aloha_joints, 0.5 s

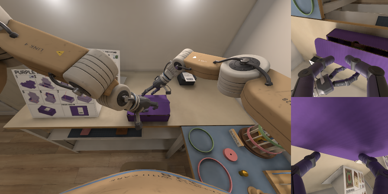R joints 91 1 -112 41 -45 39 20, 527 -17 902, 0 57 -82, -60 66 46, 78, tips 0 -47 146, 0 47 147. L joints 111 7 -102 123 -57 -21 121, 354 -21 989, 38 -43 -82, -1 88 -47, 20, tips 0 19 146, 0 -18 147. Torso joints 499. Base. Head 0 49. Camera 101 0 1366, 66 0 -75, 0 -100 0
[1.942, 0.122, -1.782, 2.151, -1.000, -0.366, 2.106, 0.16, 0.000, 0.019, 0.146, 0.000, -0.018, 0.147, 1.584, 0.023, -1.958, 0.723, -0.778, 0.687, 0.352, 0.62, 0.000, -0.047, 0.146, 0.000, 0.047, 0.147, 0.499, 0.000, 0.000, 0.000, 0.000, 0.851]

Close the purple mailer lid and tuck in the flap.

[1.943, 0.125, -1.781, 2.147, -0.999, -0.363, 2.100, 0.16, 0.000, 0.019, 0.146, 0.000, -0.018, 0.147, 1.584, 0.023, -1.960, 0.726, -0.779, 0.682, 0.350, 0.59, 0.000, -0.047, 0.146, 0.000, 0.043, 0.146, 0.499, 0.000, 0.000, 0.000, 0.001, 0.850]
